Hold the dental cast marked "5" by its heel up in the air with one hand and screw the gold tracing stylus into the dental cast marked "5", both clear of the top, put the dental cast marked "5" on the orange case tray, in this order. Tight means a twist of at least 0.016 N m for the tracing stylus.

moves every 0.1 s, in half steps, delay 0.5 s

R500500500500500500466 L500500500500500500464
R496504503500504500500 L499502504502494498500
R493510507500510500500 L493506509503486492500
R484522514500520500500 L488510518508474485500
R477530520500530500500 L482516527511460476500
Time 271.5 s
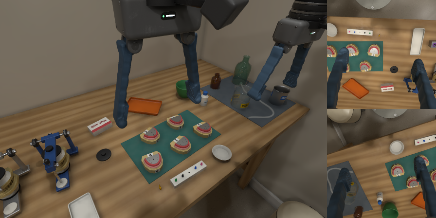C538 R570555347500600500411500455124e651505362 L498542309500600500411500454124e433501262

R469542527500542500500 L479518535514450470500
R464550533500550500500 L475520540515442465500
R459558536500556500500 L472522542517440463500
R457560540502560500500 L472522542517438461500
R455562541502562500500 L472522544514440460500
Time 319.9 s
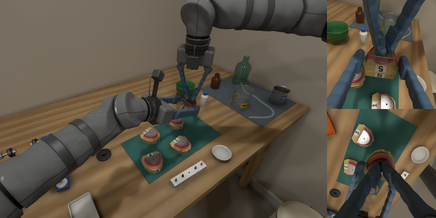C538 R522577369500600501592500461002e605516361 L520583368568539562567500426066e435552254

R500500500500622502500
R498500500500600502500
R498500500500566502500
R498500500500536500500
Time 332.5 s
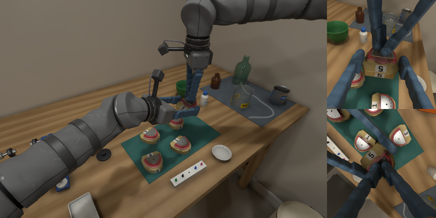C538 R522577369500600500495500600002e604505360 L520583368568539562567500426066e435552254

R500500500500640502500
R500500500500640500500
R500500500500640500500
R498500500500640500500
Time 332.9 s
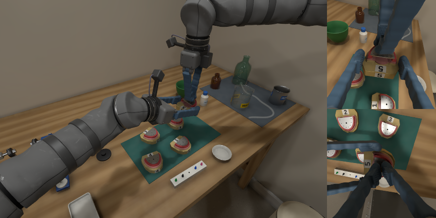C538 R522578369500600500556500583002e605509361 L520583368568539562567500426066e435552254

R500500500500642500500e498534500
R500500500500642500500
R500500500500642502500
R498500500500640502500
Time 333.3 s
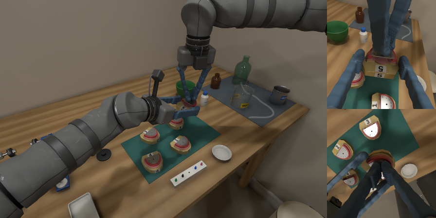C538 R522578370500600500599500512002e605512361 L520583368568539562567500426066e435552254

R498500500500640502500
R498500500500640500500
R498500500500638500500
R500500500500624500500
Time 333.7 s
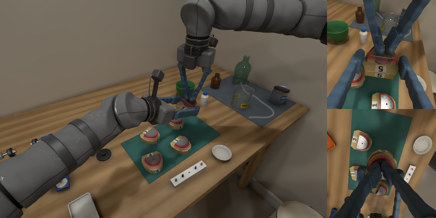C538 R522578370500600500585500447002e605517361 L520583368568539562567500426066e435552254

R500500500500602502500
R500500500500568502500
hold
R498500500500516500500
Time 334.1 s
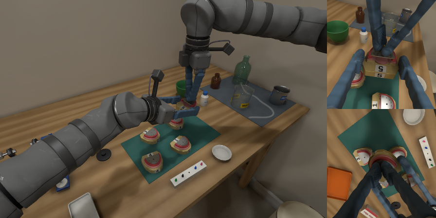C538 R522578370500600501515501401002e604522361 L520583368568539562568500426066e435552254

hold
hold
hold
R500498500500498500510
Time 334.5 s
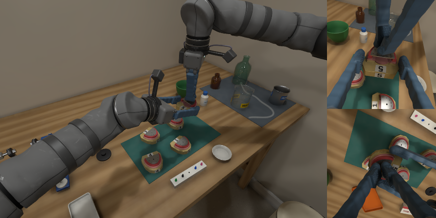C538 R522578369500600501463501407002e604526361 L520583368568539562568500426066e435552254

R500498500500498500506
hold
R498500500
hold
hold
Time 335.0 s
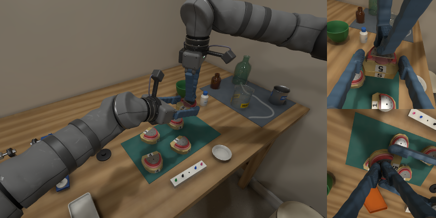C538 R522578369500600500459501409002e603526361 L520583368568539562568500426066e435552254

R500500500500496500500
R500500500500474500500e502502500
R500500500500446500500
R500500500500414500500
R500500500500388500500
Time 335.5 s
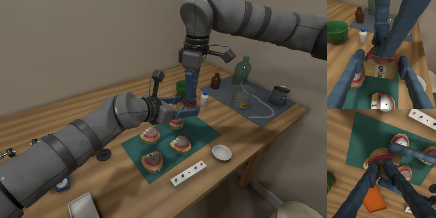C538 R522577370500600500459501409012e603526361 L520583368568539562567500426066e435552254

R502500500500372500500
R500500500500364500500
R500500500500360500500
R500498500500360500500
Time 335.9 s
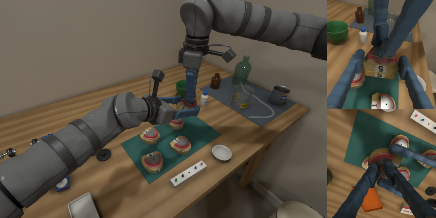C538 R522577370500600501466501406012e603526361 L520583368568539562567500426066e435552254

R500500500500360500500
R500498502500360500500
R500500500500360498500e500476500
R500498500500360498500
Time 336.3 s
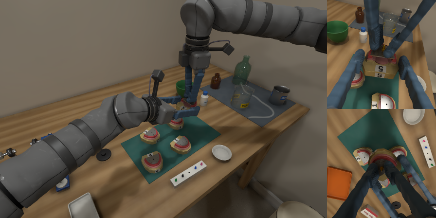C538 R522578369500600501533501406012e604521361 L520583368568539562567500426066e435552254

R500500500500360498500
R500500500500360500500
R500500500500360500500
R500500500500360500500
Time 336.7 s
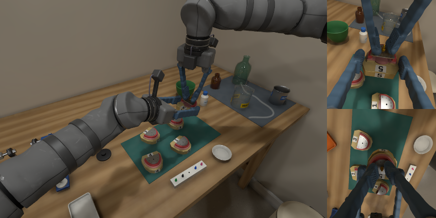C538 R522578369500600501589500455012e605516361 L520583368568539562567500426066e435552254

R500498500500360500500
R500500500500358500500
R500500500500358500500
R500500500500362498500
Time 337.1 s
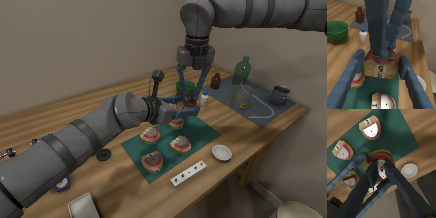C538 R522578370500600501596499529012e604512361 L520583368568539562567500426066e435552254

R500500500500378498500
R500500500500398500500e500492498
R500500500500432500500
hold
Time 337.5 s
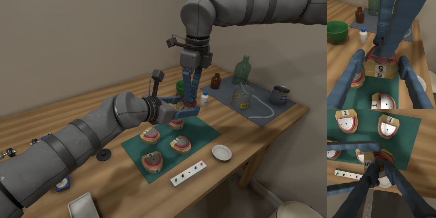C538 R522578370500600501548499588012e605507361 L520583368568539562567500426066e435552254

hold
hold
hold
hold
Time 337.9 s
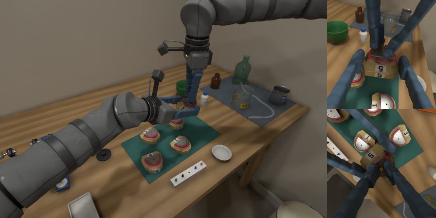C538 R522578370500600501481499598012e604504360 L520583368568539562567500426066e435552254

R502500500498500500500
R502502500
hold
hold
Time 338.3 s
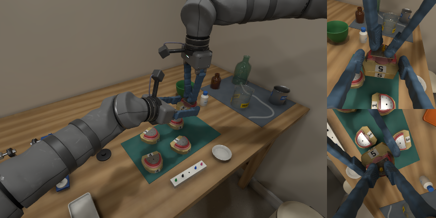C538 R522578369500600501466499594012e604504360 L520583368568539562567500426066e435552254

hold
R500500500500500500488
hold
hold
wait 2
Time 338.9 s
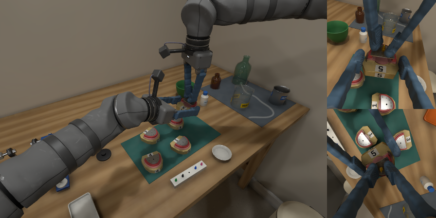C538 R522578369500600500466500594012e605505360 L520583368568539562567500426066e435552254

hold
R500500500500504500500
R500500500500524500500
R500500500500552500500
R500500500500586500500
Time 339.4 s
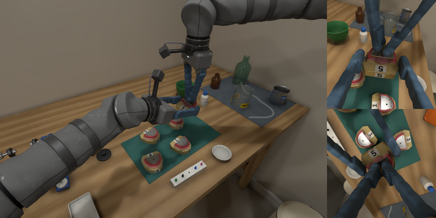C538 R522578369500600500466500594002e605505360 L520583368568539562567500426066e435552254

R500500500500612500500
R500500500500630500500
R500500500500636500500
R500500500500640500500e501526504
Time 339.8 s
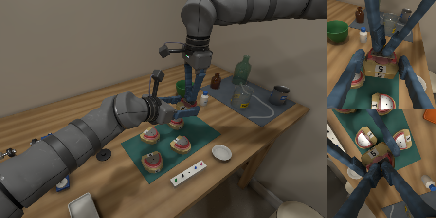C538 R522578369500600500472500596002e605505360 L520583368568539562567500426066e435552254

R500500500500640500500e501528504
R500500500500640500500e501528504
R500500500500640500500e500526502 L500500500
R500500500500642500500e500526502
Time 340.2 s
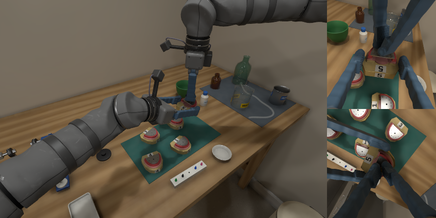C538 R522578369500600500521500598002e605506360 L520583368568539562567500426066e435552254

R500500500500642500500e498528502
R500500500500640500500
R500500500500640500500
R500500500500640500500
